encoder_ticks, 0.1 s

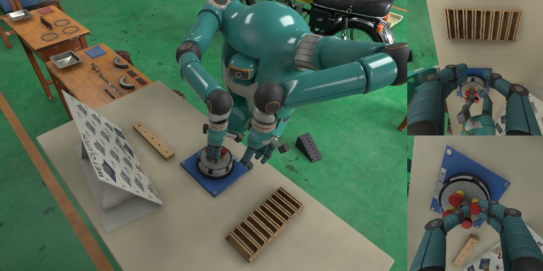R joints 103 -4 -62 52 76 -95 43, 441 197 103, 0 -1 -100, 86 51 0, 11, tips 0 -17 145, 12 12 146, -12 11 146. L joints 137 89 -123 110 -68 77 36, 427 348 205, -1 1 -100, 100 -1 -1, 27, tips 0 23 145, 12 -22 146, -12 -22 146. Torso joints 460. Base. Camera 882 630 848, -46 -52 -72, -76 65 1
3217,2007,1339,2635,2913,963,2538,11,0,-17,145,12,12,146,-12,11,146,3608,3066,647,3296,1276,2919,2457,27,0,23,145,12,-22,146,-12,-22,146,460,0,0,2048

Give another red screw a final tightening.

3218,2006,1339,2634,2913,962,2539,14,0,-19,145,12,15,146,-12,13,146,3608,3066,647,3296,1276,2919,2457,28,0,24,145,12,-22,146,-12,-21,146,460,0,0,2048
